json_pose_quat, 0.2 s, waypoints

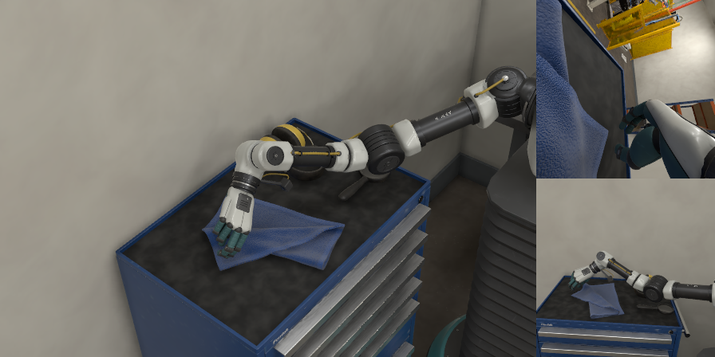R 693 -517 55, 51 -29 -81, 64 76 13, 25, tips 14 27 124, 24 67 125, 6 66 125, -10 40 66, -22 39 59. Camera 1524 428 1345, -55 -52 -66, -65 75 -5
{"arm": {"position": [0.693, -0.517, 0.055], "rotation": [0.304, 0.343, 0.887, -0.045], "gripper": 0.025, "thumb": [0.014, 0.027, 0.124], "index": [0.024, 0.067, 0.125], "middle": [0.006, 0.066, 0.125], "ring": [-0.010, 0.040, 0.066], "little": [-0.022, 0.039, 0.059]}}

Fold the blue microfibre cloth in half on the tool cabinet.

{"arm": {"position": [0.691, -0.517, 0.055], "index": [0.023, 0.067, 0.125], "ring": [-0.010, 0.040, 0.065], "little": [-0.021, 0.039, 0.060]}}
